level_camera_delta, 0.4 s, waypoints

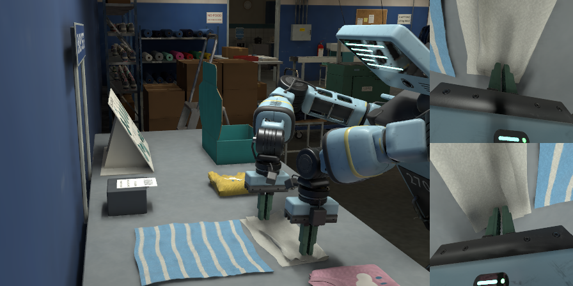R 135 496 1173, -6 100 -2, -97 -6 -23, 6. L 213 496 972, -7 100 -2, 97 7 22, 5. Base. Camera 515, 0 24 97, 100 0 0

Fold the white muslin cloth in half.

R500506500499501500502 L501507500500500500502 B500500500
